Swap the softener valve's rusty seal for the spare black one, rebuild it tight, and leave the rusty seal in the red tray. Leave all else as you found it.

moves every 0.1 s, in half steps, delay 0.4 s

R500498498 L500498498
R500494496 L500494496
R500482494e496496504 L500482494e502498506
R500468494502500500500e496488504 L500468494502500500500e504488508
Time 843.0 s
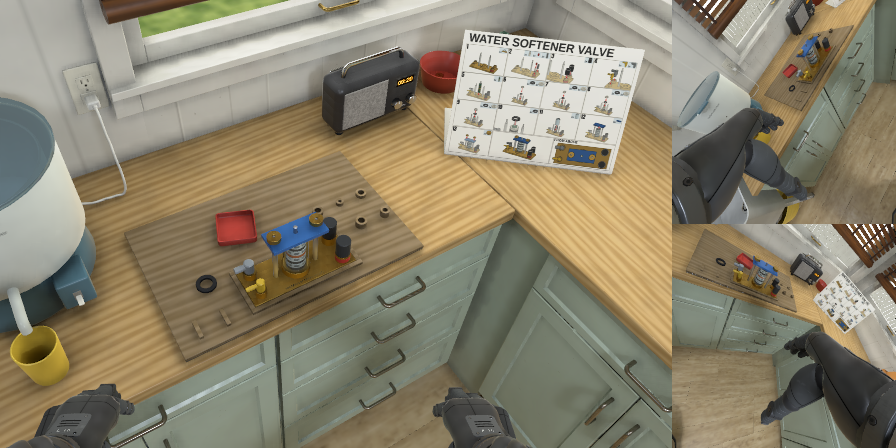C549 R546688316500600500496500600096t515488623i521606624m504606625r487607622l472604602e612674260 L443679311500600500504500400096t515512623i521394624m504394625r487393622l472396602e386667247

R500456494e494476502 L502456494e506476508
R502448496e492466500 L502448494e508466506
R500442496e490460498 L500442496e510462504
R500448498e492460496 L500448498e510462502
R500458500e494464496 L500458500e506466498
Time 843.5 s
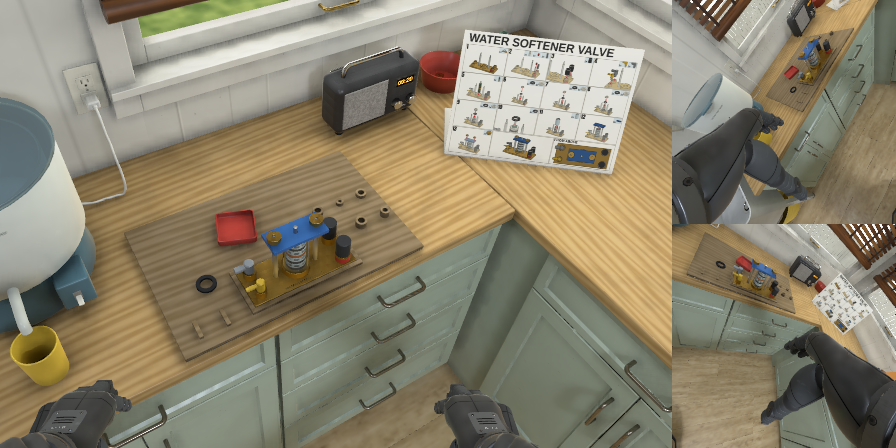C549 R546682315500600501496499600096t515488623i521606624m504606625r487607622l472604602e611671261 L443673310500600501504501400096t515512623i521394624m504394625r487393622l472396602e387665248

R500464500e496466496 L500464500e504466498
R500456498e496462496 L500456500e504462498
R500454498e496458494 L500454498e504458496
R500454498e496456494 L500454498e504458496
R500458498e496460496 L500458498e504460498
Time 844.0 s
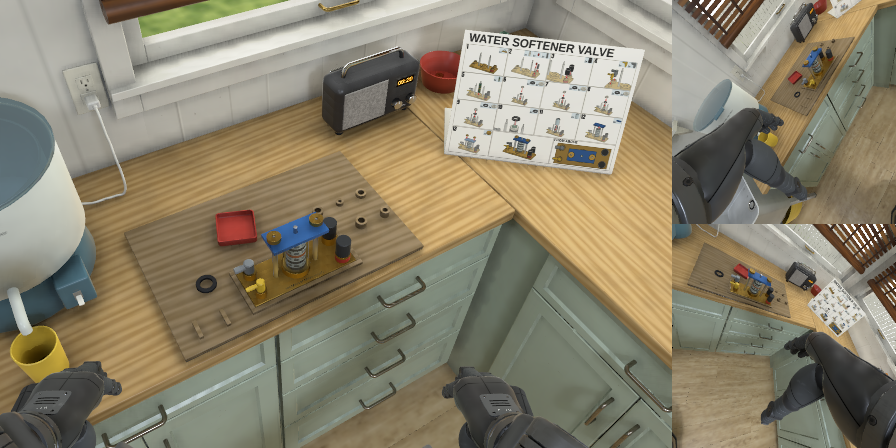C549 R546669315500600500496500600096t515488623i521606624m504606625r487607622l472604602e609661260 L443660310500600500504500400096t515512623i521394624m504394625r487393622l472396602e389655248

R500454500e496458496 L500454500e506460498
R500458500e496462496 L500458500e504462500
R500460500e498462498 L500460498e504462500
R500456498e498460498 L502456498e504460500
R500454498e496460498 L500454498e506460502
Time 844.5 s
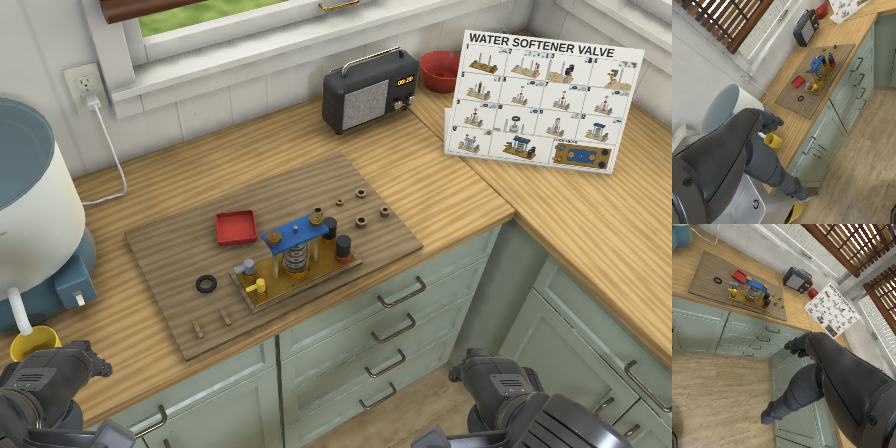C549 R546658315500600500496500600096t515488623i521606624m504606625r487607622l472604602e608649259 L443649310500600500504500400096t515512623i521394624m504394625r487393622l472396602e390644247

R500458498e496462500 L500458500e506464502
R500464500e498468500 L500464500e502468502
R500474500e500472500 L500472500e498472502
R500484498498500500500e500484502 Le498486502
hold
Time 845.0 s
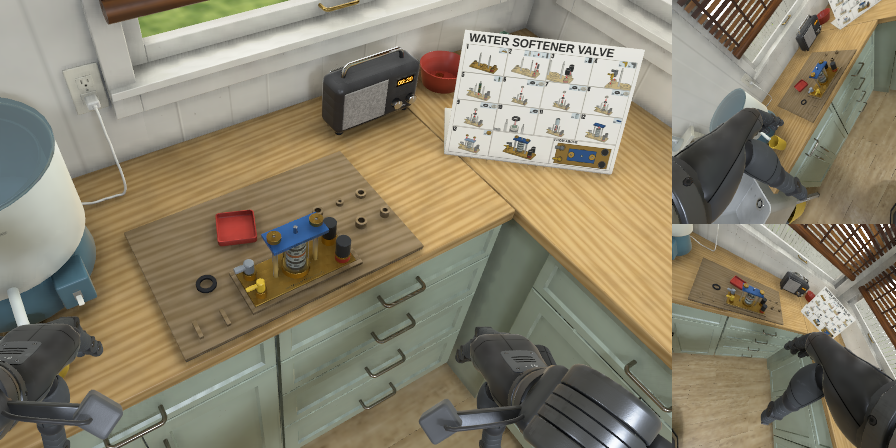C549 R546647316500600500496500600096t515488623i521606624m504606625r487607622l472604602e607639258 L443638310500600500504500400096t515512623i521394624m504394625r487393622l472396602e391634247

R500498496500500500500 L500500496498500500500
hold
hold
hold
B502499501
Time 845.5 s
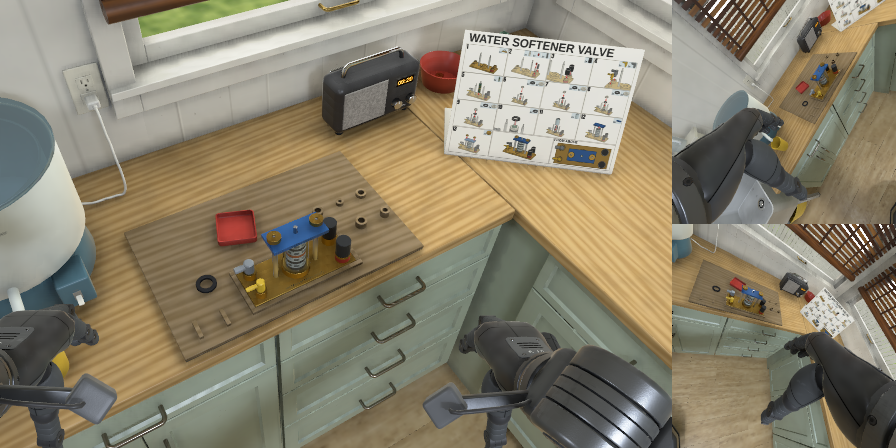C549 R546644316500600499496501600096t515488623i521606624m504606625r487607622l472604602e607636259 L443635311500600500504500400096t515512623i521394624m504394625r487393622l472396602e391631248

B506496503
B512491507
B518486511
B524482514
B531478517
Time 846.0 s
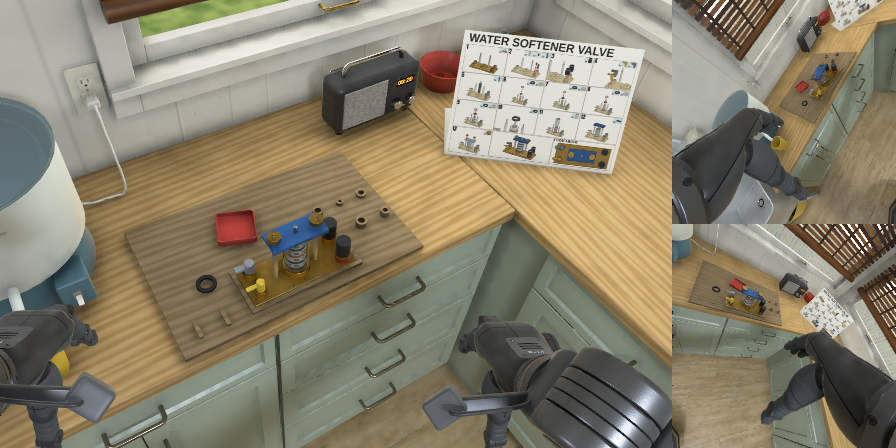C549 R546644317500600500496500600096t515488623i521606624m504606625r487607622l472604602e607636260 L443635311500600500505500400096t515512623i521394624m504394625r487393622l472396602e391631249

B536475520
B541471524
B545468527
B549465528
B553463530
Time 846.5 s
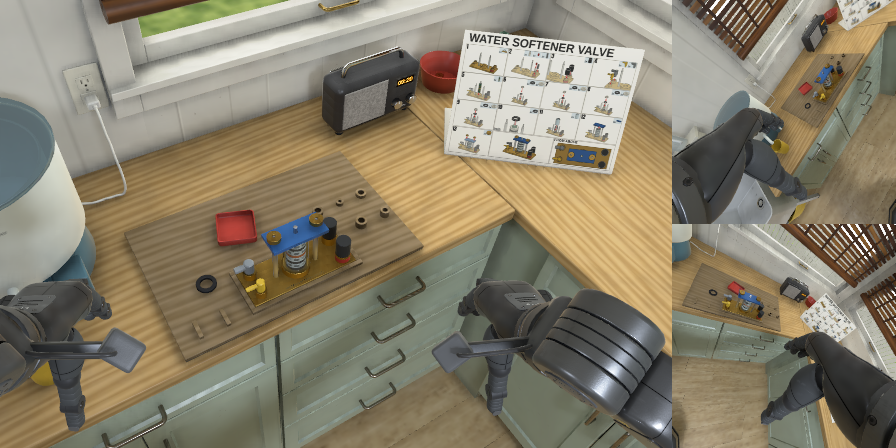C549 R549644333500600500490500600096t515488623i521606624m504606625r487607622l472604602e612636280 L446635322500600500510500400096t515512623i521394624m504394625r487393622l472396602e398631257

B556461532
B558460533
B560459534
B560458534
B561457535
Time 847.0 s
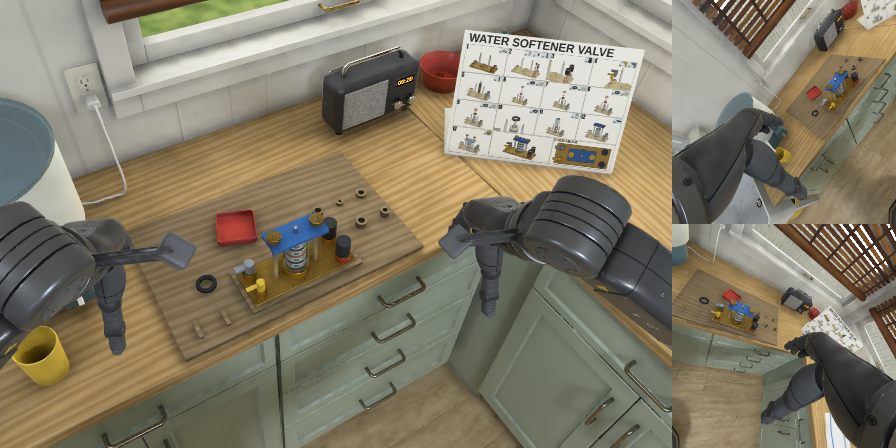C549 R550644365500600500480500598096t515488623i521606624m504606625r487607622l472604602e619636319 L449635343500600500521500402096t515512623i521394624m504394625r487393622l472396602e408631273

B561458535
B560459534
B557460532
B554462531
B552463530
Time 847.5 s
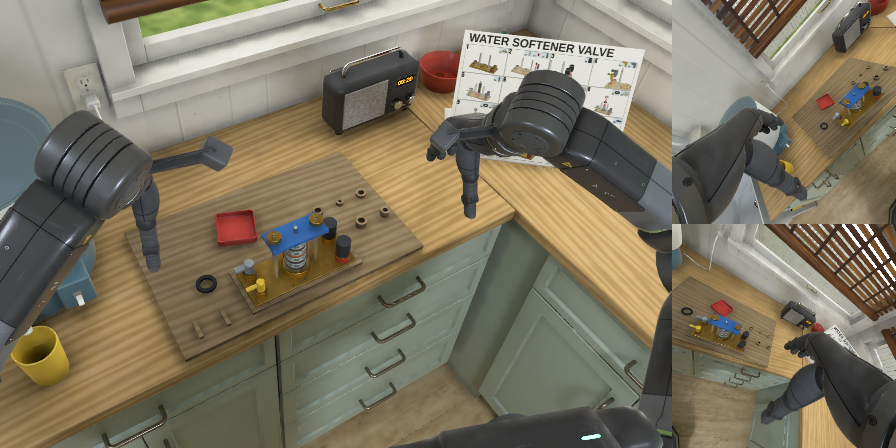C549 R547644408500600500466500594096t515488623i521606624m504606625r487607622l472604602e622636366 L451635372500600500534500406096t515512623i521394624m504394625r487393622l472396602e418631294

B548466527
B544469525
B539473523
B534476520
R498496492 B529480516
